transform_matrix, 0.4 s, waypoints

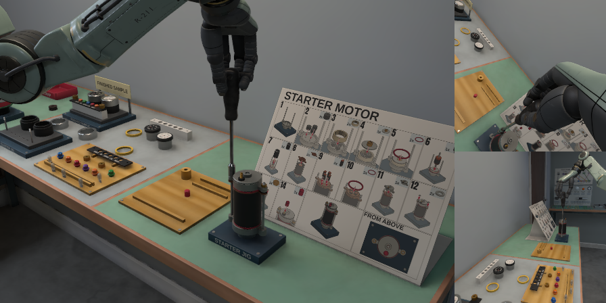R 664 126 331, 0 0 -100, 21 98 0, 18, tips 19 47 149, 28 79 151, 5 88 151, -16 63 143. Base. Camera 764 -689 580, -10 90 -42, 99 11 -1
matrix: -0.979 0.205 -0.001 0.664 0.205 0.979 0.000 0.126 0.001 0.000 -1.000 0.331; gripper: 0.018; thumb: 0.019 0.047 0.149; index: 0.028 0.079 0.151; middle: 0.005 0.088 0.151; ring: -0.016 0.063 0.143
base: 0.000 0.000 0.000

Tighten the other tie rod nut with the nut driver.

matrix: -0.806 0.591 -0.001 0.664 0.591 0.806 0.001 0.133 0.002 0.000 -1.000 0.330; gripper: 0.003; thumb: 0.019 0.057 0.146; index: 0.028 0.077 0.150; middle: 0.006 0.081 0.149
base: 0.000 0.000 -0.001
